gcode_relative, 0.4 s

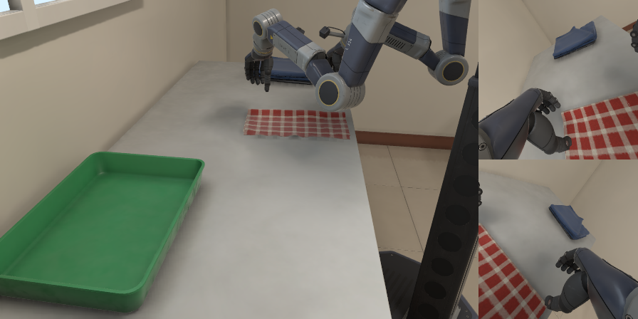R 377 -122 127, 2 3 -100, 78 -62 0, 60, tips 15 9 125, 21 84 125, 4 85 125, -12 85 122, -27 87 109. L 521 66 129, -3 -3 -100, -78 62 0, 60, tips 15 -9 124, 21 -84 125, 4 -85 125, -13 -86 122, -28 -87 109. Base. Camera -243 1107 531, 57 -68 -47, -77 -64 0

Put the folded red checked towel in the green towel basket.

T1 G91 G1 X0.1 Y0.3 Z0.0 A0.0 B0.0 C0.0 S60.1
T2 G91 G1 X0.1 Y0.3 Z-0.1
M100 (base) -25.8 110.3 -8.1
